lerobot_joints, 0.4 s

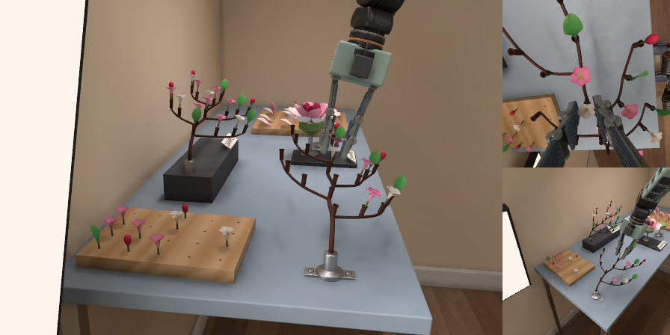R joints 36 25 -8 104 25 50 29, 442 -282 165, 22 15 -96, -97 -1 -23, 25. Torso joints 403. Base. Camera 472 582 401, 14 -94 -31, -99 -15 1
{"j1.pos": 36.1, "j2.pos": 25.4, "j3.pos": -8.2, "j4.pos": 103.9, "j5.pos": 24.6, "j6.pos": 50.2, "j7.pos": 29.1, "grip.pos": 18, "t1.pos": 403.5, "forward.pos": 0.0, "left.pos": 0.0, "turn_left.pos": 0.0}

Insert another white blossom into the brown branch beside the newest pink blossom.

{"j1.pos": 36.1, "j2.pos": 25.4, "j3.pos": -8.2, "j4.pos": 104.0, "j5.pos": 24.6, "j6.pos": 50.1, "j7.pos": 29.0, "grip.pos": 27, "t1.pos": 403.4, "forward.pos": 0.0, "left.pos": -0.1, "turn_left.pos": 0.0}
